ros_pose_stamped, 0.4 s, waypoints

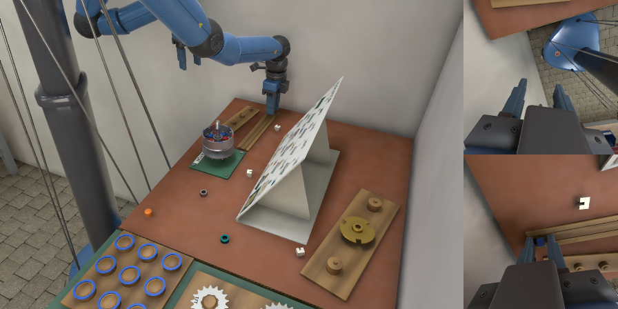R 522 79 30, 0 0 -100, -64 -77 0, 24. L 251 180 175, 1 0 -100, -86 -50 -1, 49. Base. Camera 170 -992 704, 15 77 -62, 98 -18 1
right_pose: {position: {x: 0.5220, y: 0.0794, z: 0.0300}, orientation: {x: -0.941, y: 0.339, z: 0.001, w: 0.001}}
right_gripper: {position: 0.0241}
left_pose: {position: {x: 0.2509, y: 0.1799, z: 0.1750}, orientation: {x: -0.867, y: 0.499, z: -0.007, w: 0.003}}
left_gripper: {position: 0.0487}
base: {forward: 0.0000, left: 0.0000, turn_left: 0.000}

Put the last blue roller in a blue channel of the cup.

right_pose: {position: {x: 0.5219, y: 0.0796, z: 0.0303}, orientation: {x: -0.941, y: 0.339, z: 0.001, w: 0.001}}
right_gripper: {position: 0.0180}
left_pose: {position: {x: 0.2508, y: 0.1797, z: 0.1751}, orientation: {x: -0.867, y: 0.499, z: -0.007, w: 0.003}}
base: {forward: 0.0002, left: 0.0000, turn_left: 0.000}
